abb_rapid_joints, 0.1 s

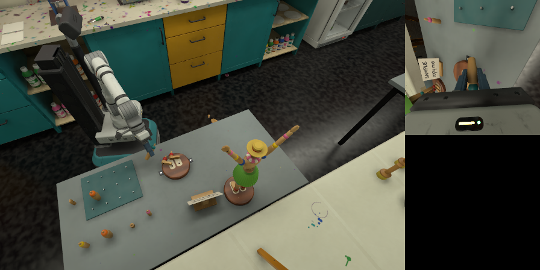R joints 61 6 93 0 46 -95, 341 -505 811, 28 -49 -82, -47 68 -56, 22. Torso joints 55. Base. Camera 525 -1020 1662, 7 57 -82, 99 -11 1
MoveAbsJ [61.0,6.1,93.3,0.3,46.1,-94.6], vmax, fine, tool0;
g_MoveTo 21.8;
Set_torso [54.7];
Set_base [0.0,0.0,0.0];

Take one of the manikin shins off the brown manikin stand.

MoveAbsJ [65.9,6.2,94.2,8.7,41.9,-88.1], vmax, fine, tool0;
g_MoveTo 0.0;
